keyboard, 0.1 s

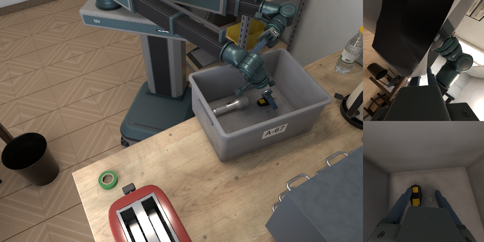R 325 823 733, 49 86 13, 19 5 -98, 62. L 228 693 824, -68 32 -67, 23 -77 -60, 17. Camera 869, -2 79 61, 100 3 0

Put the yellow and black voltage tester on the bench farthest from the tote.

R> a3 f2 w6 q2 j1 L> x17
